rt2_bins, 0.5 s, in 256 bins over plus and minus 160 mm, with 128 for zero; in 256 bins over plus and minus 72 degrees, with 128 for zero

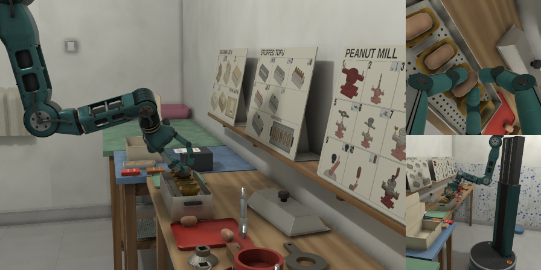R 453 -234 923, 53 -39 -76, -21 -92 33, 20, tips 0 -18 153, 15 8 152, -17 10 153. Base. Camera -483 -1101 1259, 75 64 -19, 65 -76 0

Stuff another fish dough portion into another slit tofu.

0 128 128 113 128 128 128 224 128 128 128 128 128 128 128 128 128 128 128 128
